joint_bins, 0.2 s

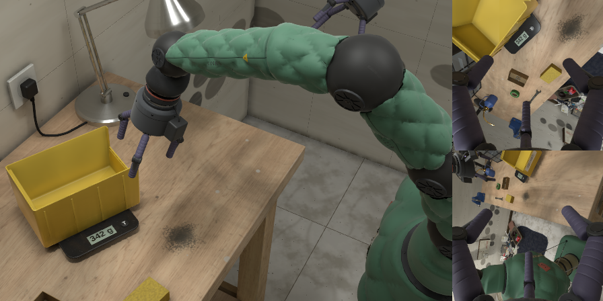R joints 19 -14 18 120 51 52 91, 435 -174 325, 44 72 -53, 65 -66 -37, 102. L joints -1 20 11 87 -38 53 157, 610 275 244, 25 16 -96, -63 -72 -29, 102. Torso joints 265. Camera 81 955 1073, 33 -65 -69, -88 -48 3

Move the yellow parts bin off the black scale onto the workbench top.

128 128 128 128 128 128 128 255 124 154 124 103 114 144 116 255 128
